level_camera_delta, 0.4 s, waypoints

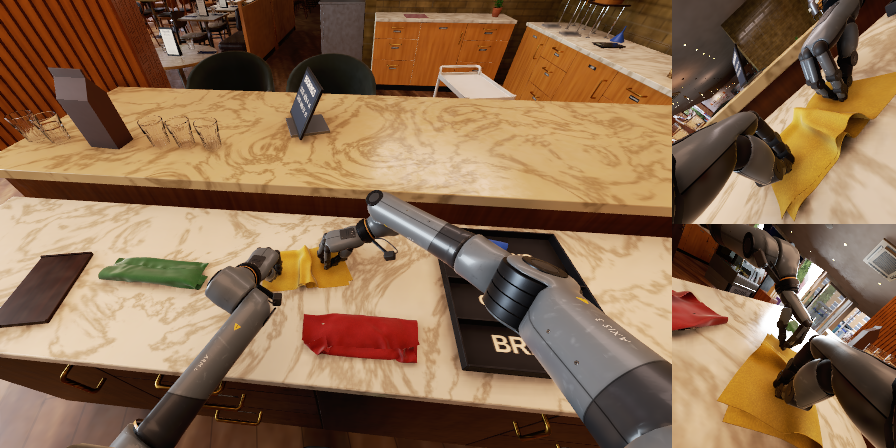R -23 626 452, -34 94 -4, -94 -34 -9, 0, tips 16 41 123, 24 49 125, 6 48 125, -13 48 121. L -168 628 423, 3 97 25, -18 26 -95, 0, tips 16 -44 122, 24 -51 125, 6 -49 124, -13 -48 121. Base. Head 6 46. Camera 644, 0 72 70, 100 0 0

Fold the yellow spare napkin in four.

R493504499500500500500t503512496i499491497m500495498r500500500 L500501501500500500500t505478489i499516493m500506496r500500500 B500500500
